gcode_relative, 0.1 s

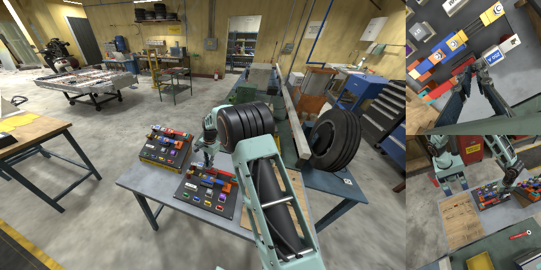R 506 336 84, 0 0 -100, 33 94 0, 12. Base. Camera 1 168 690, 75 30 -59, 37 -93 0

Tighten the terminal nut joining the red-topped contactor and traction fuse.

G91 G1 X0.0 Y0.0 Z0.0 A0.0 B0.0 C-11.5 S0.2
